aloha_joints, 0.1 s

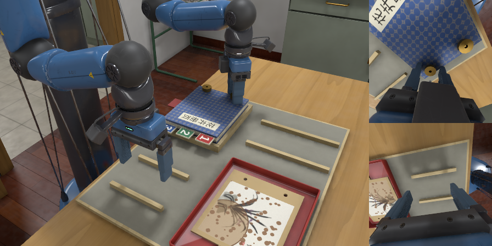R joints 5 -5 115 0 -109 -96, 399 -241 92, 1 0 -100, -100 -2 -1, 93. L joints -14 0 104 0 -105 -126, 423 128 65, 0 0 -100, -63 77 0, 44. Torso joints 743. Base. Camera 747 -600 558, -45 66 -60, 84 54 -4
[-0.250, 0.001, 1.823, 0.001, -1.826, -2.205, 0.47, 0.082, -0.083, 1.999, 0.004, -1.909, -1.667, 0.99, 0.743, 0.000, 0.000, 0.000]

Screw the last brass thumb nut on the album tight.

[-0.250, 0.004, 1.841, 0.001, -1.847, -2.205, 0.47, 0.082, -0.083, 1.999, 0.004, -1.909, -1.667, 0.99, 0.743, 0.000, 0.000, 0.000]
